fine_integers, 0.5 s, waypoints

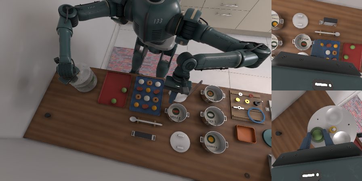R 560 -308 172, -6 -49 -87, -99 12 0, 40. L 450 291 241, 49 9 -87, 17 -99 0, 0. Base. Camera 675 251 833, -31 -22 -93, -46 88 -6
55977,-30800,17188,17999,-20385,4761,3962,44968,29099,24142,-29789,-2498,-7998,0,0,0,0

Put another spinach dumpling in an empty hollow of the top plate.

55965,-25029,20160,19950,-18863,5272,4138,44960,29100,24148,-29788,-2498,-7999,25,5,18,0
